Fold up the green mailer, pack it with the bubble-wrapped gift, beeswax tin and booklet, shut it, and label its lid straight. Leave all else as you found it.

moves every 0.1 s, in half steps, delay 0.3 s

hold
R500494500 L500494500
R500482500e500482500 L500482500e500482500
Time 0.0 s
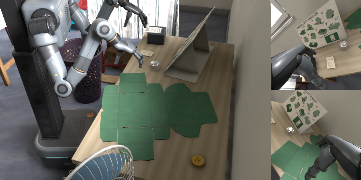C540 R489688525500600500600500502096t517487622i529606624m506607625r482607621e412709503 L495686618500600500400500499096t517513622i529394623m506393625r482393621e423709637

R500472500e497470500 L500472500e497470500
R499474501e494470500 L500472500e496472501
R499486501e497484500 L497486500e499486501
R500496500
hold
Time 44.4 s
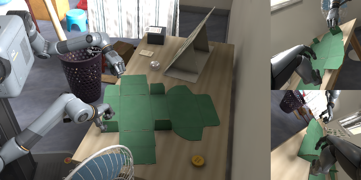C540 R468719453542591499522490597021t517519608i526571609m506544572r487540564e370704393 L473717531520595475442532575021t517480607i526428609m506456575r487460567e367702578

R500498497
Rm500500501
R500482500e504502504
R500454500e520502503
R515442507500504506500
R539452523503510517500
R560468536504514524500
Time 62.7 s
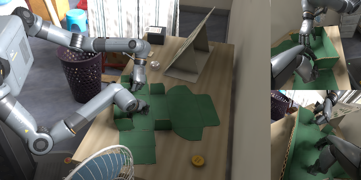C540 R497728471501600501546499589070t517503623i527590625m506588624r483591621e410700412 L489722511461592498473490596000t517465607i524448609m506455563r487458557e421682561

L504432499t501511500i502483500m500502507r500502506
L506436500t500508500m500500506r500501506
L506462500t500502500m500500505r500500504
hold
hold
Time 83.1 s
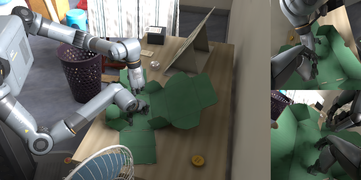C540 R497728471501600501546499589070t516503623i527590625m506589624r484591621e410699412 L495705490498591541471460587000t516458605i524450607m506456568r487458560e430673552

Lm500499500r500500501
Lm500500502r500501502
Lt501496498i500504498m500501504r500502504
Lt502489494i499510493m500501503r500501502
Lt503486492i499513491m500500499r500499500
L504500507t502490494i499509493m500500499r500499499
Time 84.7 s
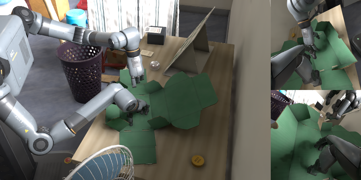C540 R497728471501600501546499589070t516503623i527590625m506589624r484591621e410700412 L494699505498591540471461587024t516481607i526426609m506457575r487460567e428673562

L506430509e517460509
L506440503t501499500i500501500e517454512
L506472500e508472509
L506496500
hold
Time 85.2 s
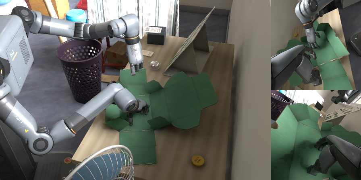C540 R497728471501600501546499589070t516503623i527590625m506589624r483591621e410700412 L493686512498591540471461587022t516481607i526427609m506456575r487460567e429667566

hold
Lt500500501i500499501
Lt500504507i500493509m500499510r500501504
Lt499515514i501481515m500492529r500499522
Lt500526514i502475513m500465546r499475548
Lt500528508i502475505m500445539r496448550
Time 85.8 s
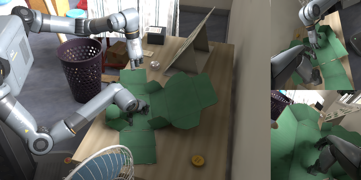C540 R497728471501600501546499589070t516503623i527590625m506589624r483591621e410700412 L493682512498591541471460587022t517480608i526427610m506457575r487460567e430663567

Lm500450521r495436531
Lm500471504r496459509
Lt500503499m500484499r498481498
Lr499491498
hold
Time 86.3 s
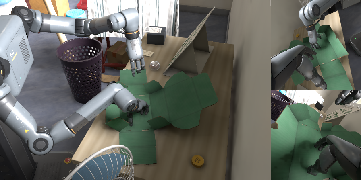C540 R497728471501600501546499589070t516503623i527590625m506589624r484591621e410700412 L493682512497591541471460587096t517511622i529395624m506404626r483407623e430663567

hold
L504516524486502500500t500488502i499505501m500506500r501507500
L501530547473504498500t500483502i499511501m500512500r501512500
L499536559469504497500t500483501i499511501m500512500r501512500
L500534558468504498500t500489500i499512500m500512500r501511500
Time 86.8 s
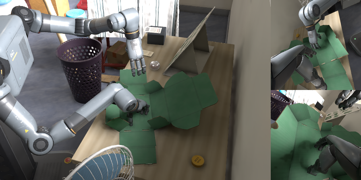C540 R497728471501600501546499589070t516503623i527590625m506589624r483591621e410700412 L493683512498592539472462588096t517513622i529394624m506393624r482393621e430663567

L501534555469506499500t500489500i499511500m500512500r501512500
L501536555470506498500t500493500i499511500m500512500r501512500
L501536555470504498500t500492500i499511500m500512500r501512500
L501536555469504499500i500504500m500505500r500505500
L501536555469504499500i500505500m500505500r500505500
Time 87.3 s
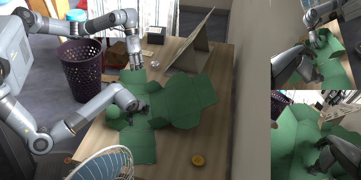C540 R497728471501600501546499589070t516503623i527590625m506589624r483591621e410700412 L492690525501599513475487596066t517493624i527411625m506410624r484410621e417674579

L501536555469504499500t500502500i500501500m500501500
L499536554468504498500t500495499i500505499m500503499
L499538554468506498500t500499500i500502500m500502500
L499538554470506498500t500495500i500504500
L499538551472504500500t501488499i499507500m500504500
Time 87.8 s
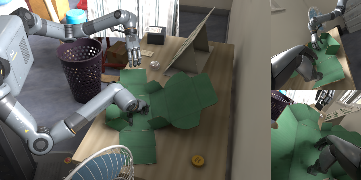C540 R497728471501600501546499589070t516503623i527590625m506589624r484591621e410700412 L491700541503598480480520596048t517486624i526421625m506421625r485422621e405681585

L499546534475504500500t500501500i500499500m500501500
L503550514477504500500t500503500
L506546492m500498500
L507538476
L506534469500500500500
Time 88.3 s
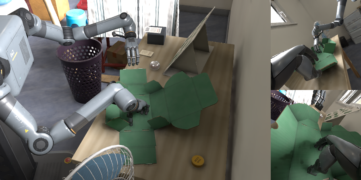C540 R497728471501600501546499589070t516502623i527590625m506589624r483591621e410700412 L489709552503589455484545588034t517477623i526427625m506425624r485423621e402685584

L506532472
L506520483
hold
hold
Lt500497500i500503500m500502500r500503500
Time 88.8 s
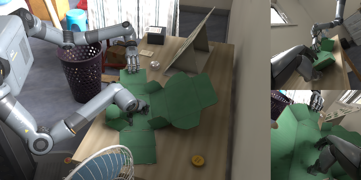C540 R497728471501600501546499589070t516503623i527590625m506589624r483591621e410700412 L490719546503586450485550585044t517483623i526423625m506423624r485423621e402688579

L504504501500500503500t500495500i500505500m500505500r500505500
Lt500495500r500505500
Lt500496500i500505500m500505500r500505500
Lt500496500i500505500m500505500r500505500
Li500505500r500505500
Lt500496500i500505500m500505500r500505500
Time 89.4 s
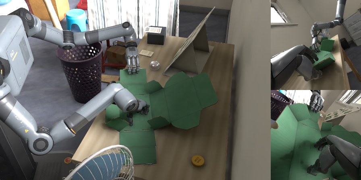C540 R497728471501600501546499589070t516503623i527590625m506589624r483591621e410700412 L490719546502586450485550585035t517479623i526427625m506427624r485427621e402688579

Lt500496500i500505500m500504500r500505500
Lt500496500i500505500m500504500r500505500
L503502500t500496500i500505500m500505500r500506500
Lt500496500i499505500r500506500
Lt500496500i499505500m500505500r500506500
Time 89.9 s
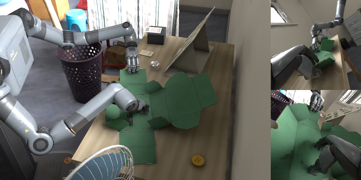C540 R497728471501600501546499589070t516503623i527590625m506589624r483591621e410700412 L490719546502586450485550585023t517474624i525435625m506434624r486435621e402688579

Lt500496500i499506500m500505500r501506500
L506502500501500501500t500495500i499506500m500505500r501506500
Lt500495500i499506500m500505500r501506500
Lt500495500i500505500m500505500
Lt499500500m500505500r500501499
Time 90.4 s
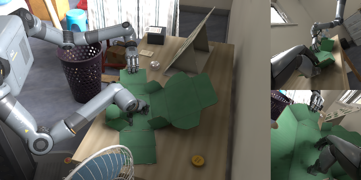C540 R497728471501600501546499589070t516503623i527590625m506589624r483591621e410700412 L489719546502587450485550585010t517468624i524443625m506441624r487444621e402688579

L503502497501500501500t500497499i500502499m500500499r500503499
L504488485511500503500t501487496i499507497m500501499r500504498
L506474472521500502500t503476491i499512494m500504497
L508468465527500502500t504470487i499515493m500506497r500506497
L508470465528498503500t504472488
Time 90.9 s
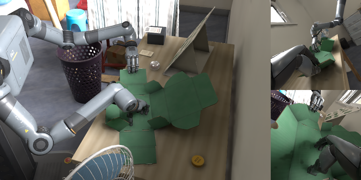C540 R497728471501600501546499589070t516502623i527590625m506588624r483591621e410700412 L489718546502588452485548586002t516466624i524449625m506446624r487446622e402688580

L509474466532498502500
L509478466535500502500m500506497
L508482465537500503500
L509484466537498503500
L509484466537498503500
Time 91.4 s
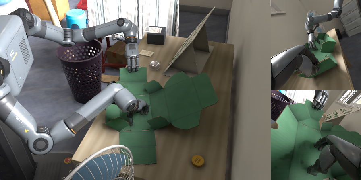C540 R497728471501600501546499589070t516503623i527590625m506589624r484591621e410700412 L490710538501598478484522596000t516463623i524450624m506447623r487446622e403686582

L508484468534500503500
L507492479521500502500
L507500493
hold
hold
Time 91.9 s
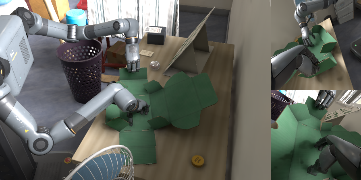C540 R497728471501600501546499589070t516503623i527590625m506589624r483591621e410700412 L490706531499600509484490598000t516463623i524450624m506447623r487446622e411679580

hold
L508488468513498502500
L511474437527498502500
L511468422531500503500
L511470425528500503500
